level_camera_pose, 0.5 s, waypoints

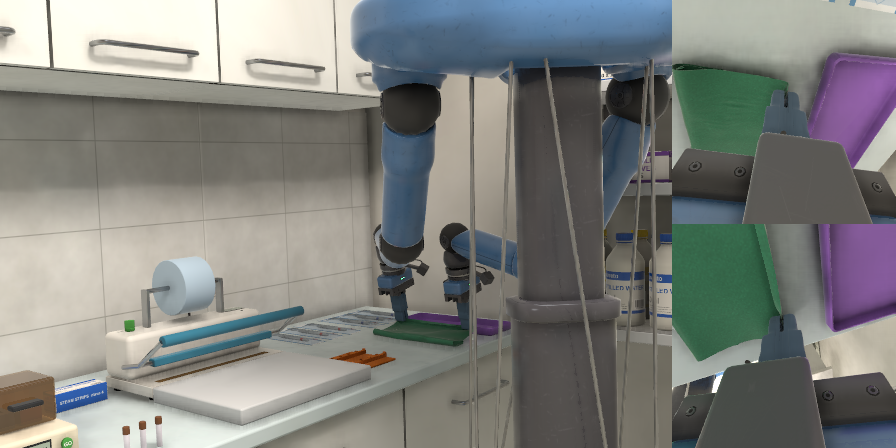R 315 378 1907, 14 98 15, 66 -21 72, 2. L 161 377 2048, 14 98 15, 67 -21 72, 2. Base. Camera 418, 0 6 100, 100 4 0
R579594727514598515566479572002 L540594762514598515567479572002 B500500500

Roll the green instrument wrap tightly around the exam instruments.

R579595727514598515566479572057 L540594762514598515567479572064
